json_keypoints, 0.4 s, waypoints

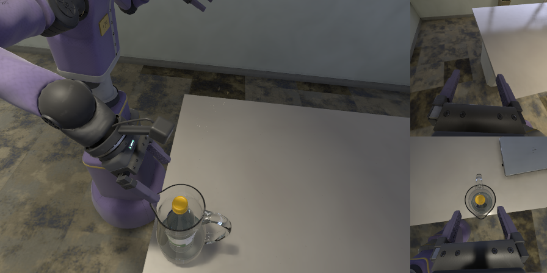R 345 -488 309, 59 -2 -81, -4 -100 0, 68. L 359 259 311, 86 -20 -46, -27 -96 -8, 68. Camera 426 -712 678, -2 66 -75, 99 9 6
{"right": {"points": [274.5, -485.1, 405.6, 347.1, -443.9, 308.8, 343.4, -531.7, 308.6]}, "left": {"points": [255.6, 282.7, 366.7, 347.5, 216.3, 307.7, 371.0, 300.8, 315.0]}}

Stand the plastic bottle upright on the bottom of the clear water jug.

{"right": {"points": [272.8, -485.8, 411.7, 345.1, -444.3, 314.8, 341.7, -532.1, 314.6]}, "left": {"points": [255.8, 282.5, 366.7, 347.8, 216.0, 307.8, 371.3, 300.5, 315.0]}}
